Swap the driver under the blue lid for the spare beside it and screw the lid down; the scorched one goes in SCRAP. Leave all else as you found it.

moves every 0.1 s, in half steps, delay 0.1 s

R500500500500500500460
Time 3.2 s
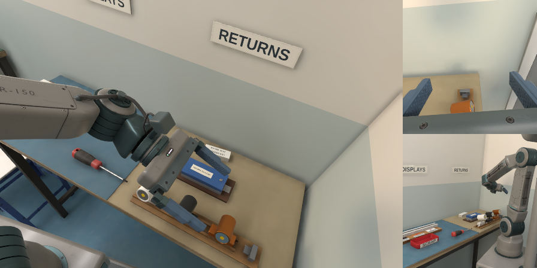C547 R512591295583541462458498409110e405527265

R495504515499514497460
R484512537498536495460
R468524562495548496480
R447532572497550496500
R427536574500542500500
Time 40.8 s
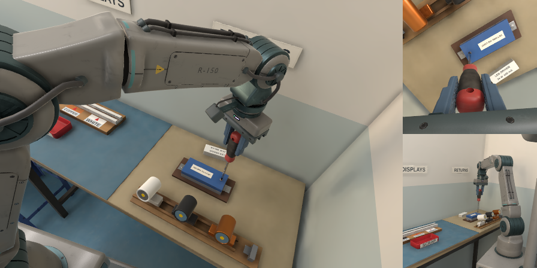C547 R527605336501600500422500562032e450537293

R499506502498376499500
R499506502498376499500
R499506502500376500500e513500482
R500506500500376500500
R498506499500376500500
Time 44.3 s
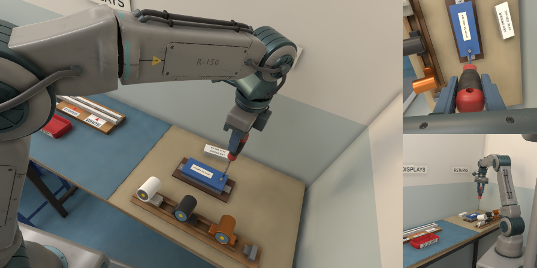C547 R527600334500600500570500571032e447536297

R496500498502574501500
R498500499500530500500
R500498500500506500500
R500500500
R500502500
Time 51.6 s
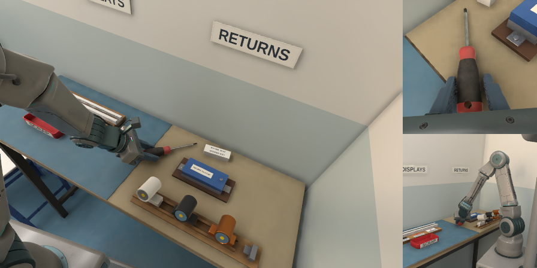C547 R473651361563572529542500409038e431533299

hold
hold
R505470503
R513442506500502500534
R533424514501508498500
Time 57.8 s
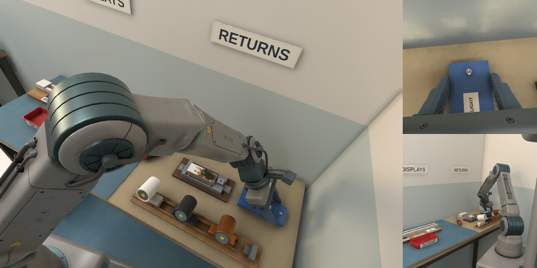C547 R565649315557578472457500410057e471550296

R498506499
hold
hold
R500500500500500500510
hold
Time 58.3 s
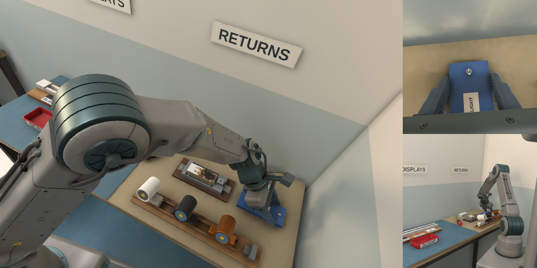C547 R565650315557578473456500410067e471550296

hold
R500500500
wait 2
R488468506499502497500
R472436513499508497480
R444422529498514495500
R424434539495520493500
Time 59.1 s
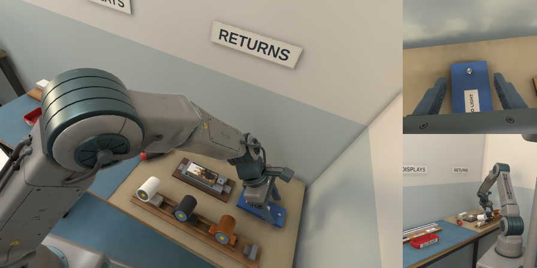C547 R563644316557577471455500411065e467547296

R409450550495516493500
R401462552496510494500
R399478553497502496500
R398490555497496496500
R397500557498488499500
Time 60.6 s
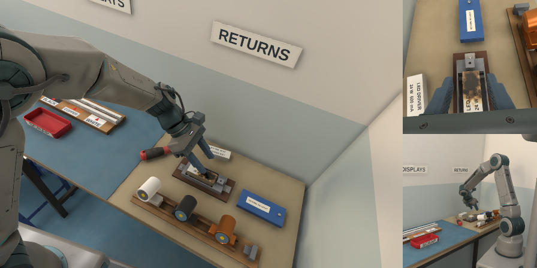C547 R516635341562572470457500410047e443537302

R512542494
R506534496
R503530499
R502518501
hold
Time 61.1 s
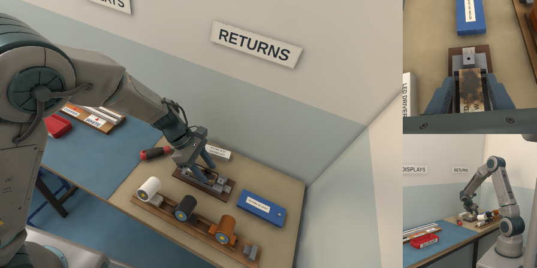C547 R518645340562572470457500410047e447540306

hold
R500500500500500500460
R500500500500500500460
R500500500500500500460
R500498500500500500490
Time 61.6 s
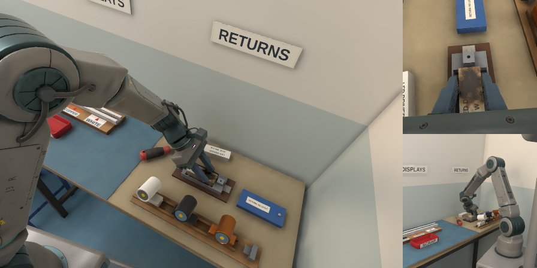C547 R518645340562572470457500410032e447540306

R500498500500500500490
R500500500500500500490
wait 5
R500478500
R496458500
R477444507500496500500
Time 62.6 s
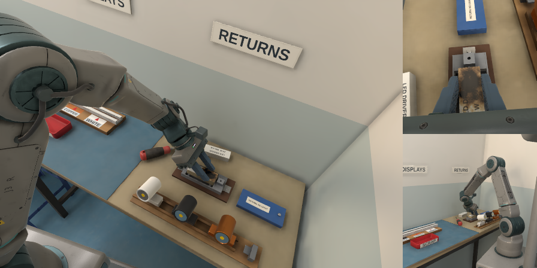C547 R518641340562572470457500410032e445538304

R454448518500492500500
R425460531500488500500
R406474539499486502500
R394484544499484502500
R392486544501484503500
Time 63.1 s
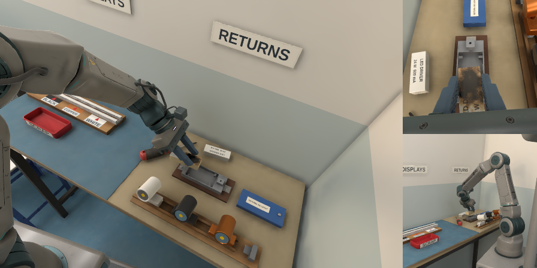C547 R499632347565573477467500406032e434533299

R393484542502484501500
R393484542499482502500
R392486539499480502500
R391484536501478503500
R391484532501474503500
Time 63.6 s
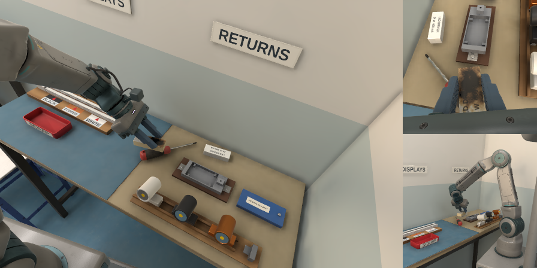C547 R474629357567573487481500402032e426531296

R389484528500470504500
R387484523500466504500
R387482519500464504500
R387484514500460504500
R386484512499456506500
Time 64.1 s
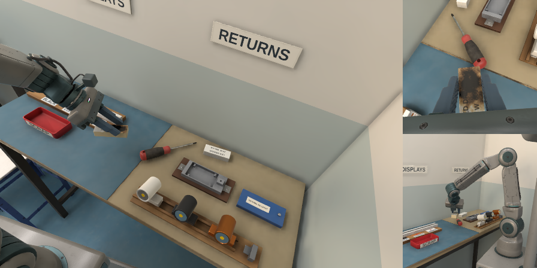C547 R445624363566575506510500400032e417528289

R384484506499454506500
R382484501497452505500
R384484497497448505500
R383482495497446507500
R383482490497444507500
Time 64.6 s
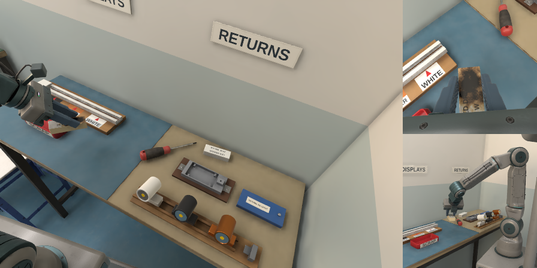C547 R413620363552579534555500416032e409527273

R384484486495444506500e481502442
R398486486496450505500e485504453
R417488489496460505500
R452494494496476503500
R481498498499490502500
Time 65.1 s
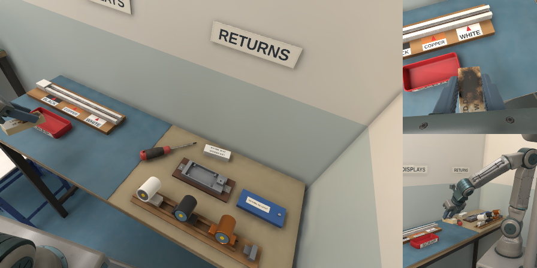C547 R390617360533582547582500443032e406527263

hold
hold
R502510514500524500500
R502520528501546498500
R498532541502562496500
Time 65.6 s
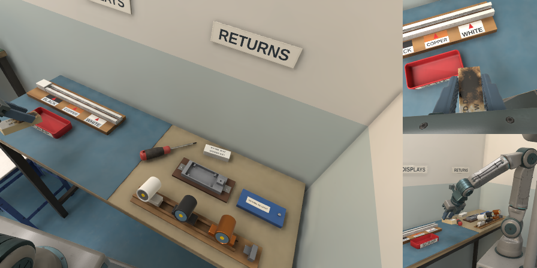C547 R389618362537582544576500435032e406527266

R498534541502570496500
R495534542504574497500
R495534542502576496500
R493534539502574496500
R493534539500574496500
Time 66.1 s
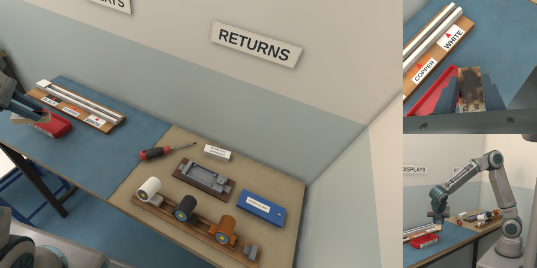C547 R388627373560579511518500402032e409537314

R491534538500572496500
R489534537500570496500
R491530533499562497500
R491522527499552497500
R495512515501530498500
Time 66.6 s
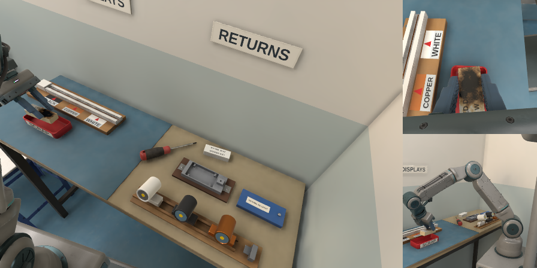C547 R385635382559577475461500408032e404553336

R497504505
hold
R502500501500500500500
R500500500
R500502500
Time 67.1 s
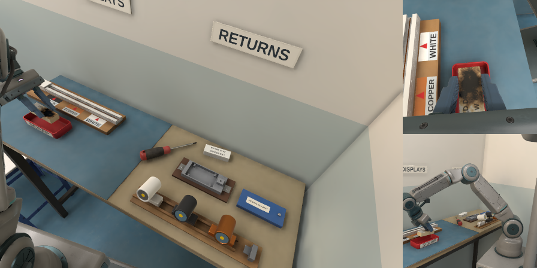C547 R385636383558577472457500410032e403555338

R501518498496500494500
R504536497494500490500
R503542499494500490500
R503536499
R502534501
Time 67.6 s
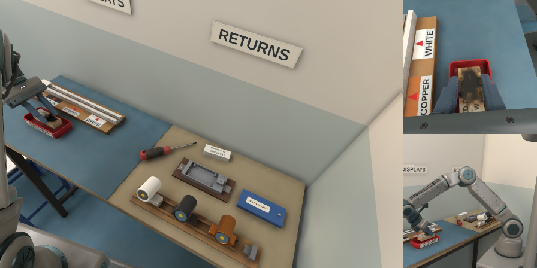C547 R385642382562572470457500410032e401558341

R500532500500500500510
R500520500500500500507
R500508500
hold
hold
hold
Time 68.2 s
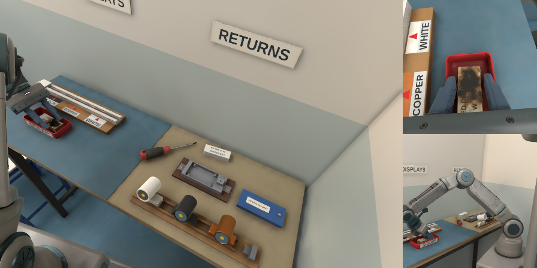C547 R386647383562572470457500410039e401561343

R518472495
R537448491501498498509
R571448486
R596468484503496499500
R615480482503496499500
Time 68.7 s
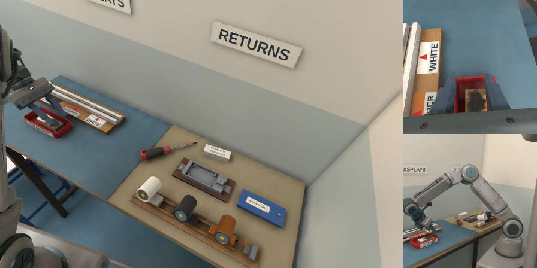C547 R395640381563572471458501409039e405555338

R616480480
R616482480502498496500e550464455
R615482482502496496500
R616482480502496496500
R614482480502496496500
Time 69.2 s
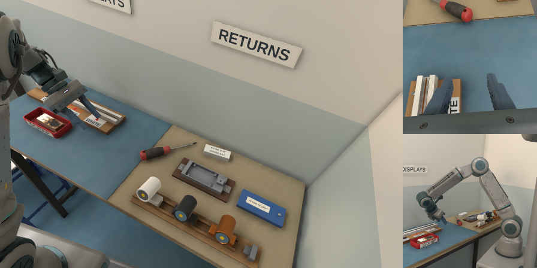C547 R428634375565571475461503408048e420543324

R615484482
R615486482503496499500
R617488483503496499500
R617488483502496496500
R616490485502496496500
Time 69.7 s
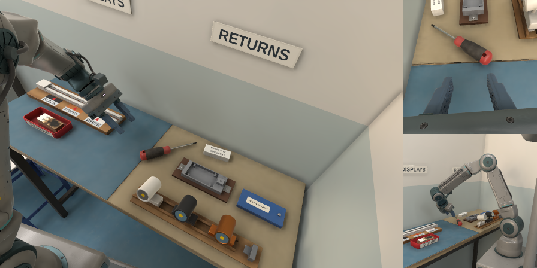C547 R455631371567571478463505407048e425538315

R616492485
R616494485504496497500
R617496488
R616500489504496497500e538504490
R618502490502496496500
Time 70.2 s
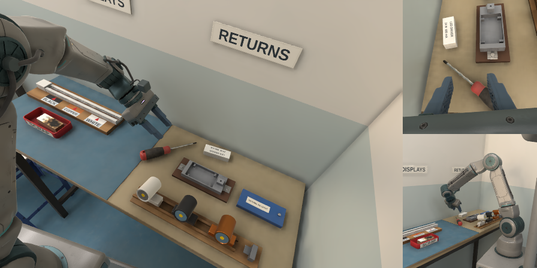C547 R487630368569570481467508406048e434537309

R618504490501496498500
R617504492503496499500
R617508492504496497500
R614510493504496497500
R600510495501496498500
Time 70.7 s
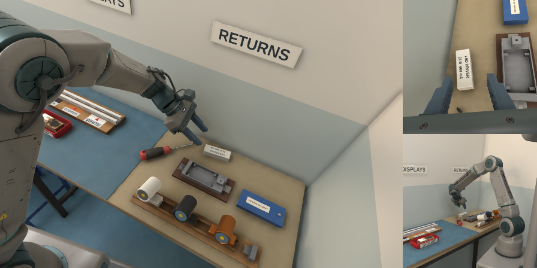C547 R514632366570570484469509405048e443539309

R581508497501496498500
R547506498
hold
hold
hold
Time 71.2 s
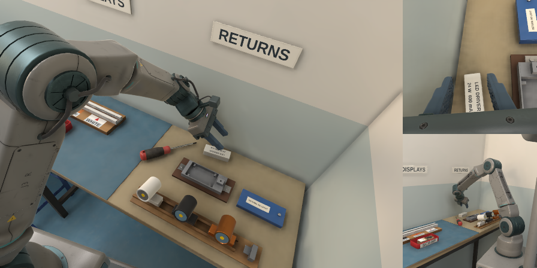C547 R528633365571569486472510405048e450543310

hold
hold
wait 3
R509524500
R518548500
R521558499
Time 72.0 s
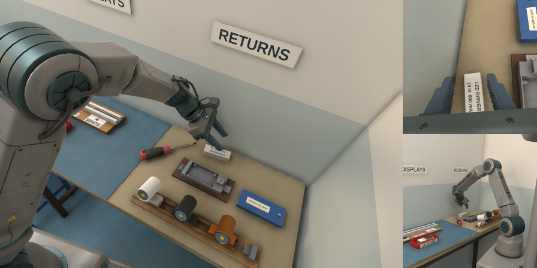C547 R529636365571569486471510405048e450543311

R513550500
R507540499e519518511
R504536500
R501522498
hold
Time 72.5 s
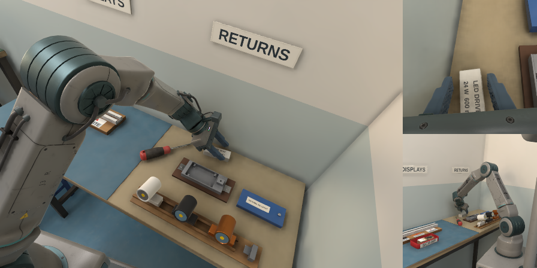C547 R532648365571569486471510405048e456549316

hold
R500500500500500500460
R500500500500500500460
R500500500500500500464
hold
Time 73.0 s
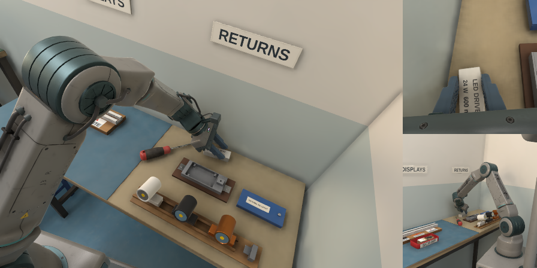C547 R532648365571569486471510405032e456549316

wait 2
R496468494
R488436483
R474416463502502501500
R463424442502506501500
R455448423500512500500
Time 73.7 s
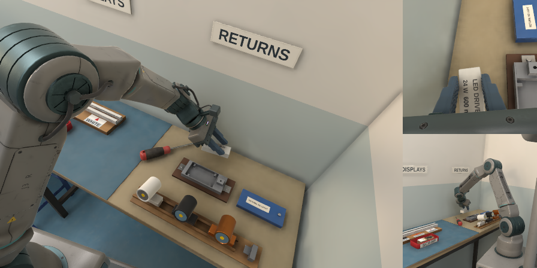C547 R527634358570570486470511405032e448541306

R453478413498516499500
R459510420498518499500
R469532436499518502500
R482548460499512502500
R493550479500506500500
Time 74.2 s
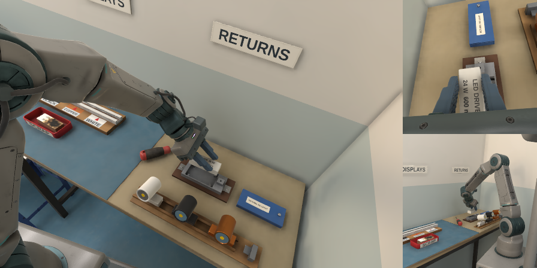C547 R518635341568569477458510410032e441536300

R497534492500502500500
hold
hold
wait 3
R500504500
R500508500500498500500
